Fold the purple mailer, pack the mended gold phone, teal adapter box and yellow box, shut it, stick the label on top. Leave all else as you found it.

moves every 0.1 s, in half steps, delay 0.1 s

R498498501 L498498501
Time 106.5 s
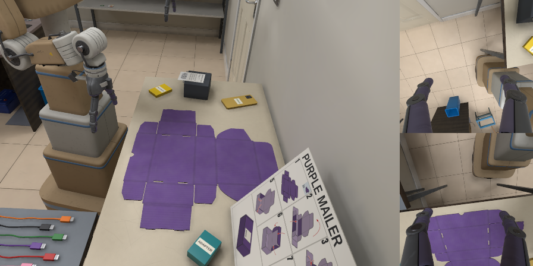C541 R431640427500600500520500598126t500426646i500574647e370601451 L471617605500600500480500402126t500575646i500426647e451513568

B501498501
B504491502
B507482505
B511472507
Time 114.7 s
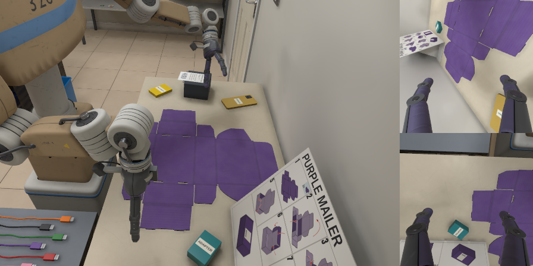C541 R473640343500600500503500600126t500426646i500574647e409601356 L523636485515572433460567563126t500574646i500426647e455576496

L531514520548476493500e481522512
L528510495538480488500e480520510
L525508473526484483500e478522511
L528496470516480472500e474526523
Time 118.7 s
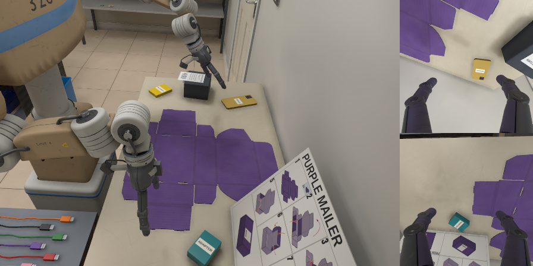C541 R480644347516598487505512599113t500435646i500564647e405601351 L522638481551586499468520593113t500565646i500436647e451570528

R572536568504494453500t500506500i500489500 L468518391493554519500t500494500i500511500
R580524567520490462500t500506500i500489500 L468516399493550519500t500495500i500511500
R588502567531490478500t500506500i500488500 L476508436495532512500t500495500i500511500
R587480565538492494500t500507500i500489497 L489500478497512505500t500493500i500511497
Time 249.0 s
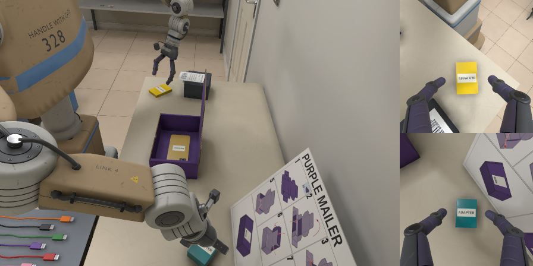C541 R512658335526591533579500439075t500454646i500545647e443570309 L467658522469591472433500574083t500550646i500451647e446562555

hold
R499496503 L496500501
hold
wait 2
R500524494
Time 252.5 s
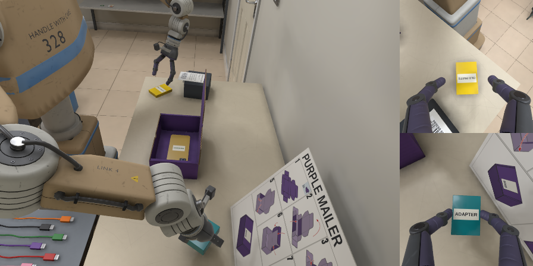C541 R509659341524590535583500444049t500467646i500532646e442570308 L467659522469591472433500574083t500550646i500451647e446563555

R441464605501468502500
R443464606503468501500e519486513
R446464603503472501500
R447464605501474502500
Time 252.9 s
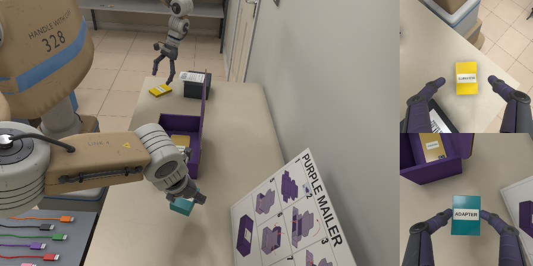C541 R497652363516590540593500464049t500467646i500532646e443568308 L466659522469591472433500574083t500550646i500451647e446563555

R452468607501476502500
R458472612500478500500
R473480613502480499500
R487488619502480499500e556502585
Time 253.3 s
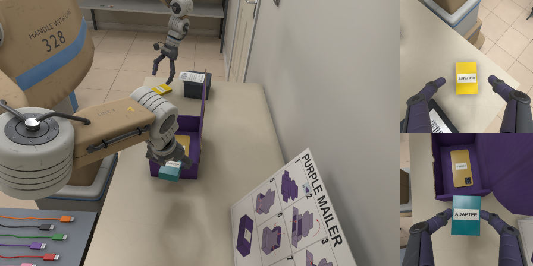C541 R487646385508591542598500481049t500467646i500532646e449568315 L466659522469591472433500574083t500550646i500451647e446563555

R513504613501482502500e558502605
R530516602498484501500e549504610
R522512562500490500500
R507502523 L497496499
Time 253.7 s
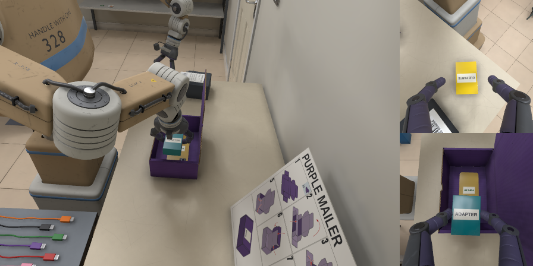C541 R488647409502591542600501494049t500467646i500532646e460568335 L467659522469591472433500574083t500550646i500451647e446563555

hold
hold
hold
hold
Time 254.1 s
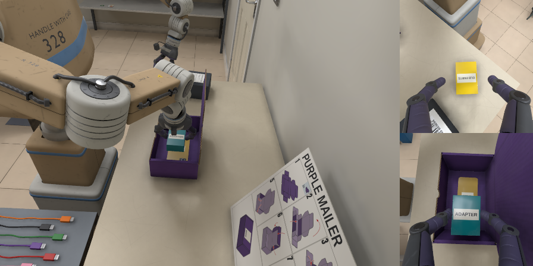C541 R490648412501591542600501496049t500467646i500532646e461569338 L466659522469591472433500574083t500550646i500451647e446563555

R499498498
R499500496
hold
hold
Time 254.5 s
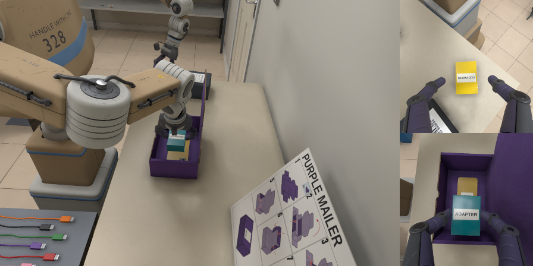C541 R490648412501591542600500495049t500467646i500532646e461569338 L467659522469591471433500574083t500550646i500451647e446563555

hold
R498518494499500498500
R500542494499498498500
R498558494
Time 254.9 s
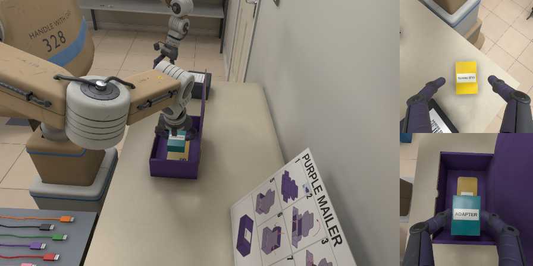C541 R490649412502591542600500495049t500467646i500532646e461570338 L467659522469591471433500574083t500550646i500451647e446563555

R499558496
R497552497
R497544497
R497532499
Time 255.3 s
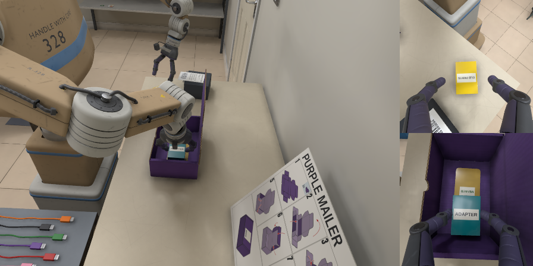C541 R490662411501591542600500496049t500467646i500532646e460577341 L467659522469591471433500574083t500550646i500451647e446563555

R497524499
R497516499
R499510496
R499510496
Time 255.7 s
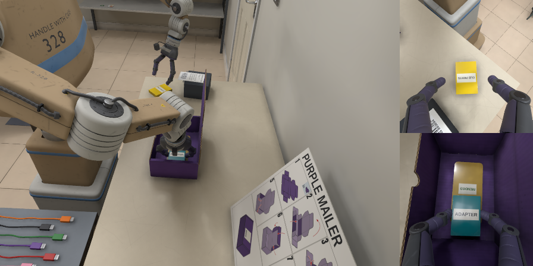C541 R490667412502591542600500497049t500467646i500532646e459580342 L466659522469591471433500574083t500550646i500451647e446563555

hold
R497508497
Rt500515497i500481496
R499498498500500500500
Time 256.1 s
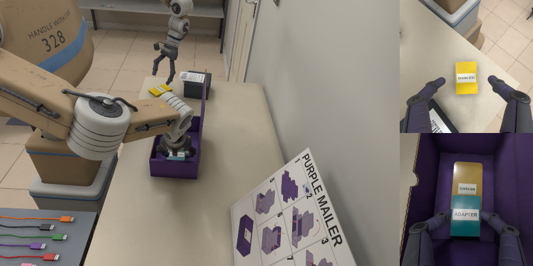C541 R490668412502590543600500497049t500466646i500531646e459580342 L466659522469591471433500574083t500550646i500451647e447563555

hold
hold
hold
hold
R497496499
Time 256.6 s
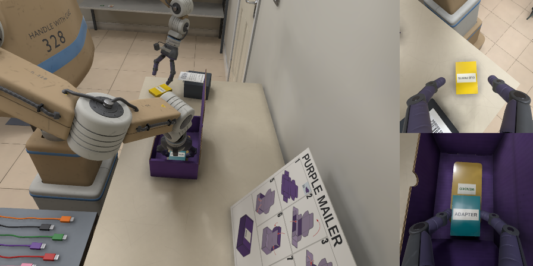C541 R491667412502590543600500497049t500466646i500532646e459580342 L466659522469591471433500574083t500550646i500451647e446563555

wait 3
R497500497t500511498i500485497
R495504497t500504499i500495499
R494506495498500501500t500499500i500501500
R494506495t500497500i500503500
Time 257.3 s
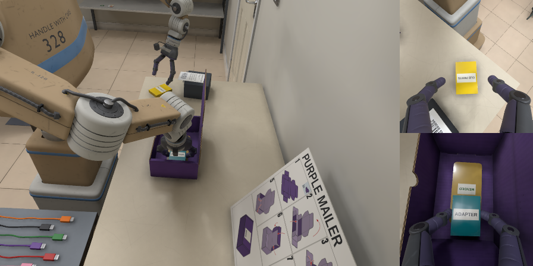C541 R491667412502590543600500496050t500466646i500533646e459580342 L466659522469591471433500574083t500550646i500451647e446563555

Rt500495500i500504500
Rt500492500i500508500
Rt500495500i500506500
R497498499
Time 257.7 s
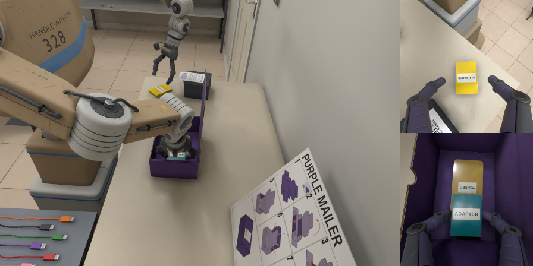C541 R490669411501591542600500497061t500461646i500538646e459581343 L467659522469591471433500574083t500550646i500451647e446563555

hold
hold
R497494499
R497486499
R497472499
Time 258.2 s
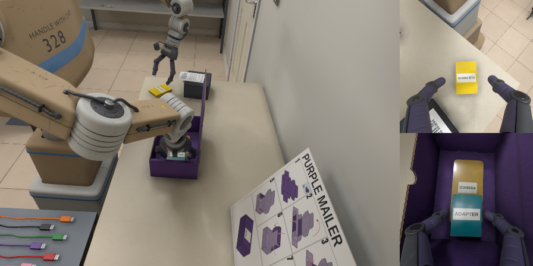C541 R490669411501591542600500497066t500458646i500541646e459581343 L467659522469591471433500574083t500550646i500451647e446563555

R497444499
R497418497
R496404495
R494406487e507446477
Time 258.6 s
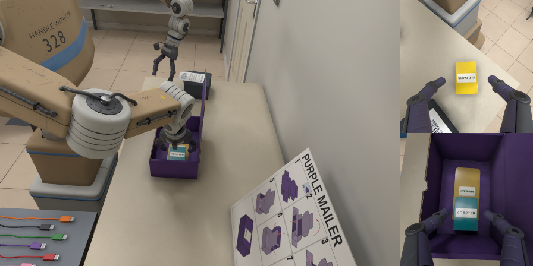C541 R490658411502591542600500496066t500458646i500541646e460576340 L467659522469591471433500574083t500550646i500451647e446563555

R484428457e494456454
R473450422e477468428
R467468401e462476413
R467470395e454480414
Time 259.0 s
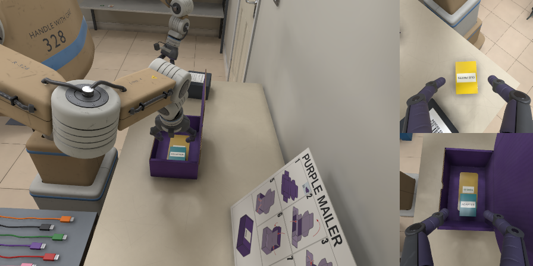C541 R488643403502591542600499496066t500458646i500541646e458567329 L467659522469590471433500574083t500550646i500451647e446563555

R464472394e446480416
R467474401
R478484438
R490494476
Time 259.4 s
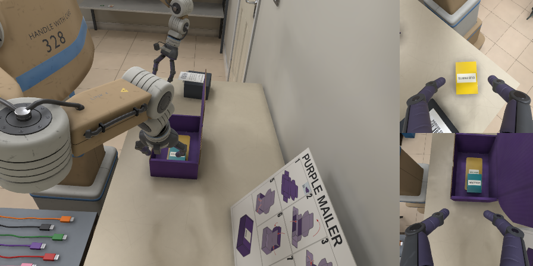C541 R481638382502591542600499496066t500458646i500541646e447563311 L466659522469591471433500574083t500550646i500451647e446563555

hold
hold
L497526497t500498500
L494554495i500501500
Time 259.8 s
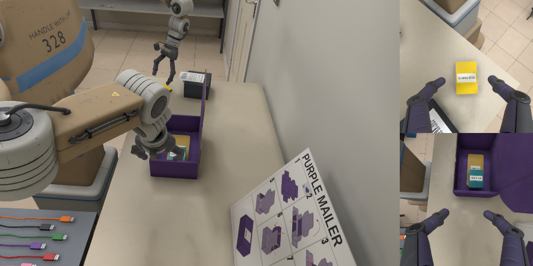C541 R480637379502591542600500496066t500458646i500541646e445562309 L467659522469591472433500574083t500550646i500451647e446563555

L494562495t500499500
L497550499
L497534499
L497520499
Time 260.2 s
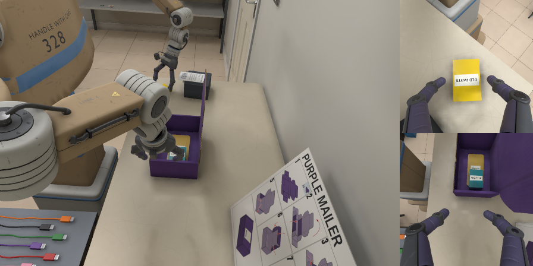C541 R480637379502591542600500496066t500458646i500541646e445562309 L466670521468590471433500574081t500549646i500451647e449569551

L497508499
hold
hold
hold
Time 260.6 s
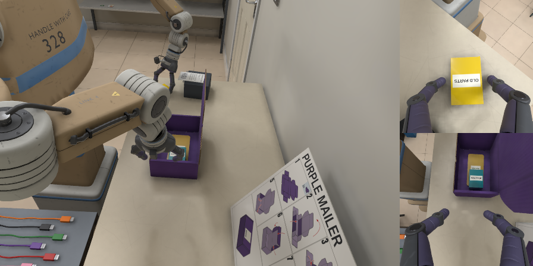C541 R480637379502591542600500497066t500458646i500541646e445562309 L466673521469591471433500574081t500549646i500451647e449571551

hold
hold
L500496500
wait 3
Lt500489500i500511500
L495498497502500499500
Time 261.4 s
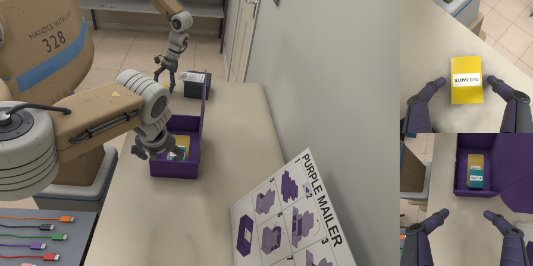C541 R480637379501591542600500497066t500458646i500541646e445562309 L466673522469591472433500574080t500548646i500452647e449571550

Li500511500
Lt500496500i500505500
Lt500496500i500505500
Lt500495500i500505500
L497496499t500496499i500508499
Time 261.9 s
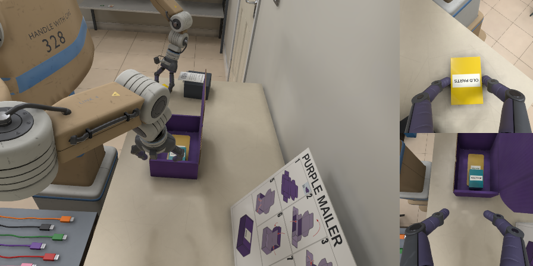C541 R480637379501591542600500497066t500458646i500541646e445562309 L466673521469591472433500574058t500537646i500463647e449571551

L498486501t500492498i500515497
L500472500498500501500t500487497i500522495
L499452498i500520495
L497442499t500485497i500521495
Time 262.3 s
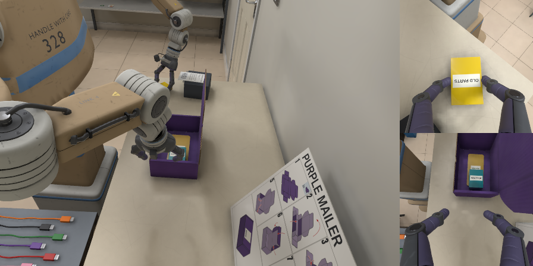C541 R480637379501591542600500497066t500458646i500541646e445562309 L466670521469591471433500574054t500536646i500465646e449570552

L497458499
hold
L497496499
hold
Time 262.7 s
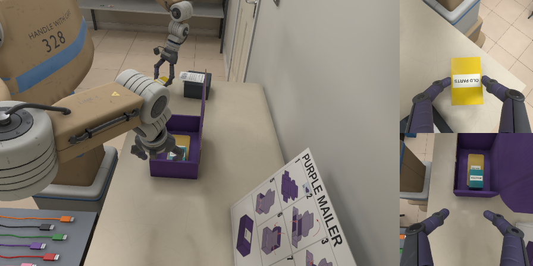C541 R480637379502591542600500496066t500458646i500541646e445562309 L466663521469591471433500574054t500536646i500465646e447566554

L500494492500498500500
L512482452500488500500
L526468410500476500500e521494481
L534458387500470500500
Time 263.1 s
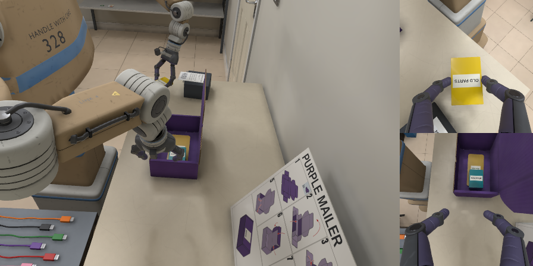C541 R480637380502591542600500497066t500458646i500541646e445562309 L468661515470590470429500570054t500536646i500465646e448566554

L533458385500468500500
L530458383500468500500
L528460382500466500500
L524464383499468498500
